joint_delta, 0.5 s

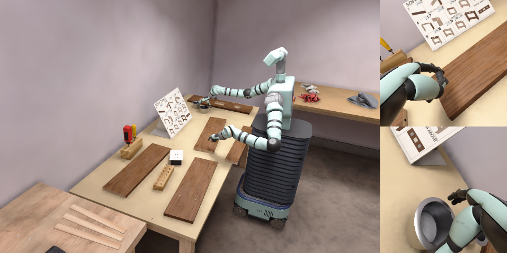R joints 55 25 -13 53 57 -68 7, 689 -237 773, 0 0 -100, 94 34 0, 81, tips 13 -22 97, 18 101 97, 3 102 98. L joints -14 56 8 122 72 -54 37, 388 362 796, 7 -31 -95, -100 0 -7, 0, tips 27 -66 79, 24 -92 102, 5 -33 54. Torso joints 209. Base. Camera -30 1927 1787, 32 -82 -47, -92 -39 4

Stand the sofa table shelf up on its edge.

R467537520675549339622500t500499499i500501500m500500500 Lt500500500i500500500m500500501 B500500500
